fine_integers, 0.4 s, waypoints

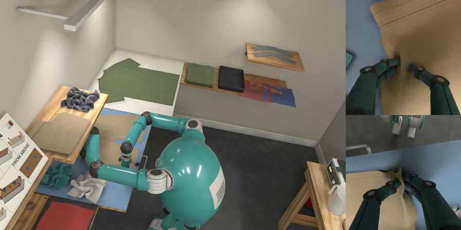R 358 82 818, 1 -3 -100, -24 97 -3, 0, tips 0 -12 145, 12 3 147, -12 5 147. L 658 100 819, 26 4 -96, -9 -99 -6, 25, tips 0 21 145, 12 -18 146, -12 -24 146. Base. Camera -289 1105 2351, 28 -71 -64, -88 -46 13
35758,8205,81753,-3875,31151,-524,0,0,-1180,14516,1152,326,14740,-1152,500,14678,65779,9958,81885,-30602,1528,-4020,2497,0,2106,14524,1151,-1796,14639,-1151,-2407,14633,0,0,0

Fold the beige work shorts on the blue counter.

35774,8136,81411,-3861,31174,-543,0,0,1081,13330,1151,-1768,13643,-1152,-1295,13708,65696,9418,81471,-30640,1532,-3984,1621,0,1463,14520,1152,-1090,14646,-1152,-2501,14633,4,0,0
